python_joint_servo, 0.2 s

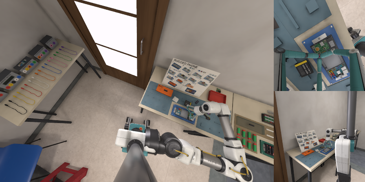R joints 112 107 -106 115 -95 91 84, 319 -495 14, 0 0 -100, -26 96 0, 6, tips 0 -9 167, 8 4 167, -9 5 167. Torso joints 274. Base. Camera 118 -3 950, 36 6 -93, 15 -99 -1
arm.servo_j([1.948, 1.865, -1.858, 2.015, -1.660, 1.588, 1.465])
arm.gripper.move(0.006)
arm.move_thumb(0.000, -0.009, 0.167)
arm.move_index(0.008, 0.004, 0.167)
arm.move_middle(-0.009, 0.005, 0.167)
torso.move(0.274)
base.move(0.000, 0.000, 0.000)

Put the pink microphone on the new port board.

arm.servo_j([1.945, 1.866, -1.861, 2.014, -1.662, 1.582, 1.464])
arm.gripper.move(0.003)
arm.move_thumb(0.000, -0.008, 0.167)
arm.move_index(0.006, 0.004, 0.166)
arm.move_middle(-0.007, 0.004, 0.166)
